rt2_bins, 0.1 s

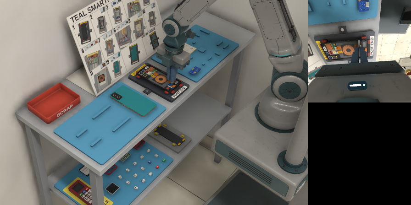R 439 114 50, -1 1 -100, -100 -7 1, 4. Base. Camera -347 1124 1134, 47 -55 -69, -74 -67 4

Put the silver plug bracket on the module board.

0 131 114 129 128 128 128 255 128 128 128
